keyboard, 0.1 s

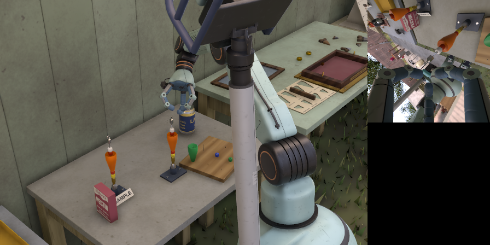R -36 859 1478, -15 63 -76, 93 35 11, 26, tips 0 -21 132, 19 11 132, -18 11 132. Base. Camera 1119, -1 52 85, 100 2 0

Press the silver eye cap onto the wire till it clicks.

> a1 s1 i3 q3 j1 x1
